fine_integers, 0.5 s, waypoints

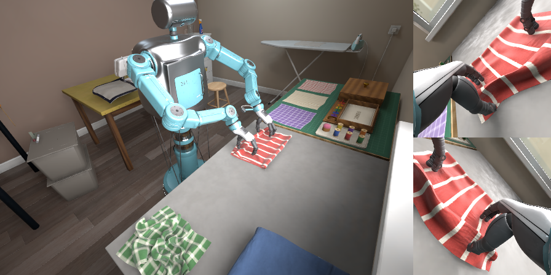R 510 -11 795, 0 0 -100, 100 5 0, 70, tips 15 4 124, 21 88 125, 4 90 125. L 515 184 795, 1 0 -100, -100 8 -1, 64, tips 15 -8 124, 21 -88 125, 4 -87 125. Base. Camera 899 -736 1461, -55 60 -58, 77 64 -7
50978,-1064,79526,21654,22755,21,6983,1463,425,12438,2095,8785,12549,424,9031,12487,51531,18417,79488,-21247,23022,-126,6397,1517,-848,12418,2099,-8802,12520,423,-8687,12478,0,0,0

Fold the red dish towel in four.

51299,-1143,79225,21657,22772,-30,8149,1583,-208,12436,2095,9285,12549,423,9668,12519,51559,18487,79110,-21241,23012,-123,8640,1541,672,12252,2109,-9163,12516,424,-9726,12512,-1,-5,0
